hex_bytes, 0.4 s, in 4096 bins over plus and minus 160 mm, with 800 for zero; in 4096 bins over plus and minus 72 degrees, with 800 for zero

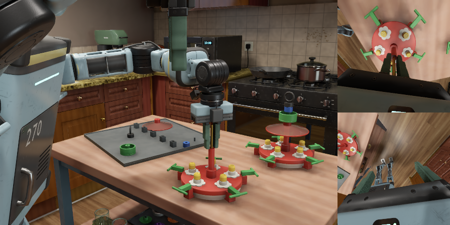R 12 50 530, 0 100 0, 2 0 -100, 110. L 117 336 919, 0 100 0, 96 0 27, 16. Base. Camera 473, 0 25 97, 100 2 0

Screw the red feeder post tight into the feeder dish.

8008008008008008000008067F876D800800800DAE800800800
